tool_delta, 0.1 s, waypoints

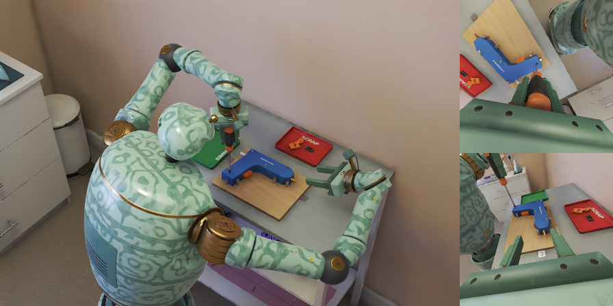R 261 1391 1312, -73 41 55, 60 1 80, 56. L -7 1318 1396, 0 100 0, -100 0 -10, 31. Base. Camera 1514, 0 70 71, 100 0 0

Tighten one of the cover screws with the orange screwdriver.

R499501501500500502500 L502496504500500596469 B500500500
